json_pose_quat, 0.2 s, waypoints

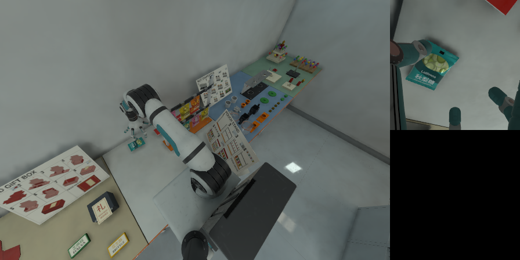R 686 66 124, -10 6 -99, -89 43 12, 97, tips 0 -57 146, 113 -37 129, 33 46 147, -33 46 146, -111 -36 131. Base. Camera -3 138 959, 42 -39 -82, -68 -73 0
{"arm": {"position": [0.686, 0.066, 0.124], "rotation": [0.027, 0.530, -0.846, -0.055], "gripper": 0.097, "thumb": [0.000, -0.057, 0.146], "index": [0.113, -0.037, 0.129], "middle": [0.033, 0.046, 0.147], "ring": [-0.033, 0.046, 0.146], "little": [-0.111, -0.036, 0.131]}, "base": [0.000, 0.000, 0.000]}

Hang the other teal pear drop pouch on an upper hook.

{"arm": {"position": [0.695, 0.111, 0.082], "rotation": [0.008, 0.627, -0.778, -0.022], "thumb": [0.000, -0.056, 0.146], "ring": [-0.033, 0.045, 0.146], "little": [-0.113, -0.037, 0.128]}}
